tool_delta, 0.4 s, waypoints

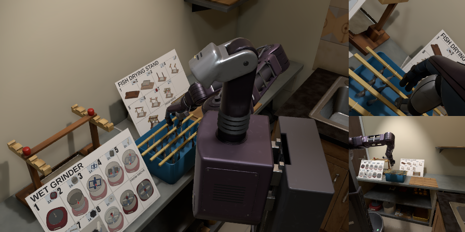R 6 854 1088, -1 100 2, -81 -2 59, 18, tips 12 24 104, 20 55 105, 6 55 105, -8 34 56, -18 33 50. Base. Camera 1079, 0 60 80, 100 -1 0

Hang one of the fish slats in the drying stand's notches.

R454468556502501503499t500500500i500500500m500500500r500501500l500499500 B500500500
